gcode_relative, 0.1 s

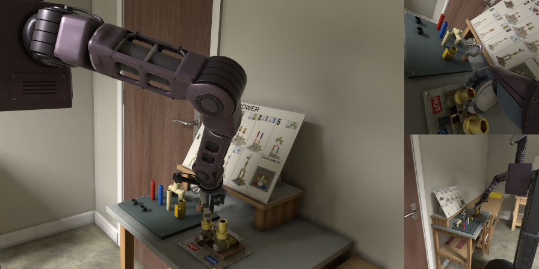R 434 -193 85, 0 0 -100, 77 64 0, 30, tips 6 17 103, 23 58 105, 6 62 106, -9 35 47, -18 35 43. Base. Camera -124 -841 513, 61 76 -23, 79 -62 6

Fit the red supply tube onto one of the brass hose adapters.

G91 G1 X-0.1 Y-0.2 Z5.0 A0.0 B0.0 C0.0 S38.3
M100 (thumb) 1.3 0.5 0.8
M100 (index) -0.9 0.0 0.9
M100 (little) -1.1 2.0 1.2
